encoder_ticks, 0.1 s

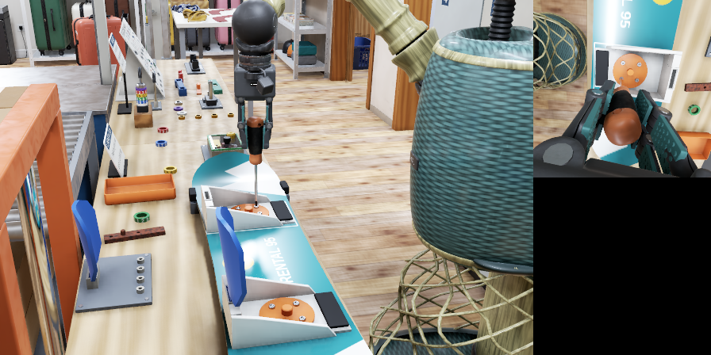R joints 139 16 61 112 133 67 165, 564 91 216, 0 0 -100, 100 -2 0, 30. Torso joints 454. Base. Camera 570 1203 600, -2 -92 -39, -100 2 0
3632,2231,2742,3322,3560,2808,3931,30,454,0,0,2048

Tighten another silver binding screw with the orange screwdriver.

3629,2230,2739,3324,3560,2805,3933,21,453,0,0,2048
